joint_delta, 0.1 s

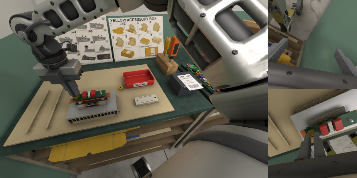R joints 121 3 -120 82 -53 70 90, 448 22 136, 0 0 -100, -45 -90 0, 8. L joints 132 -2 47 142 33 79 29, 20 375 246, 0 0 -100, 0 100 0, 110. Torso joints 282. Base. Head -30 45. Camera 110 -41 408, 61 -36 -70, -51 -86 0

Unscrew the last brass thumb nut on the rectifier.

R531481456501549471781501
